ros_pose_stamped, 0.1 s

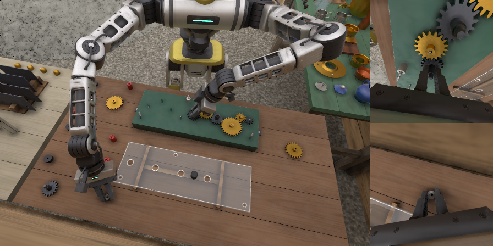R 691 -295 864, 48 17 -86, 34 -94 0, 16. L 365 -13 906, -2 -42 -91, 100 -5 0, 15. Base. Camera 809 -50 1559, -51 0 -86, -4 100 2
right_pose: {position: {x: 0.6913, y: -0.2952, z: 0.8639}, orientation: {x: -0.949, y: -0.168, z: -0.262, w: 0.045}}
right_gripper: {position: 0.0163}
left_pose: {position: {x: 0.3647, y: -0.0134, z: 0.9063}, orientation: {x: 0.706, y: 0.674, z: -0.157, w: 0.148}}
left_gripper: {position: 0.0149}
base: {forward: 0.0000, left: 0.0000, turn_left: 0.000}

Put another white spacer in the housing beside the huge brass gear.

right_pose: {position: {x: 0.6911, y: -0.2953, z: 0.8641}, orientation: {x: -0.949, y: -0.168, z: -0.262, w: 0.045}}
right_gripper: {position: 0.0004}
left_pose: {position: {x: 0.3647, y: -0.0134, z: 0.9053}, orientation: {x: 0.706, y: 0.675, z: -0.156, w: 0.148}}
left_gripper: {position: 0.0259}
base: {forward: -0.0002, left: 0.0000, turn_left: 0.000}
